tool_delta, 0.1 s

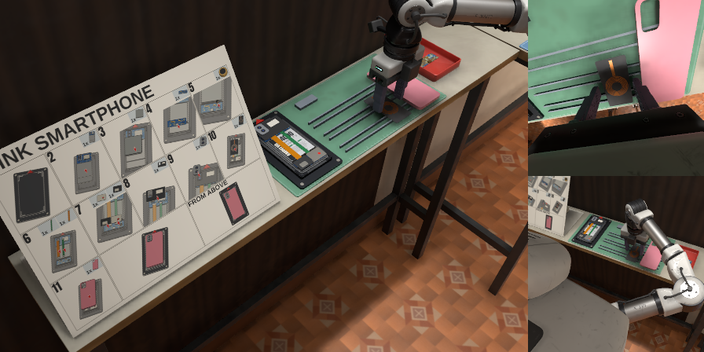R 271 754 920, 0 100 0, 76 0 65, 57. Base. Camera 783, 0 74 68, 100 -1 0

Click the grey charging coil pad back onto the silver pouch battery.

R500500503 B500500500
